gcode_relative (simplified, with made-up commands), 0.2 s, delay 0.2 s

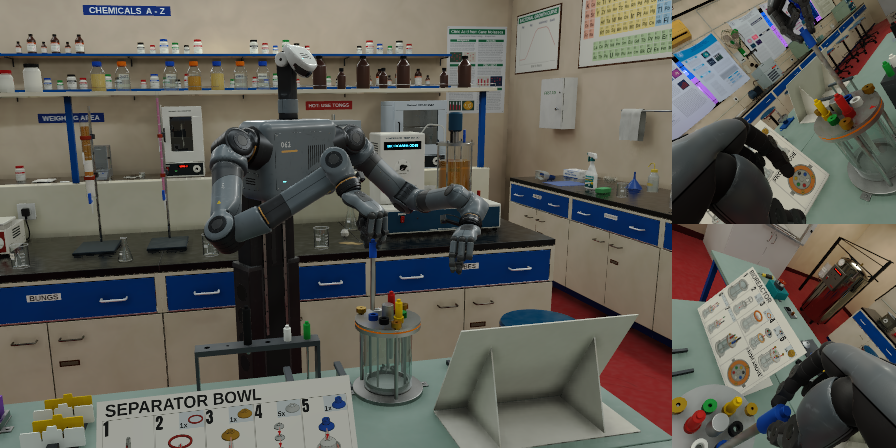R 561 -113 395, 0 0 -100, 99 12 0, 3, tips 16 33 123, 25 61 125, 6 45 63, -14 43 57. L 590 185 281, 17 -30 -94, -47 81 -35, 19, tips 16 -22 123, 26 -71 125, 6 -44 74, -13 -41 66. Base. Camera 1611 -1080 730, -76 62 -20, 63 77 -2

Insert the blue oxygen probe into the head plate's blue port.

T1 G91 G1 X2.4 Y-0.2 Z-3.7 A0.0 B0.0 C0.0 S0.0
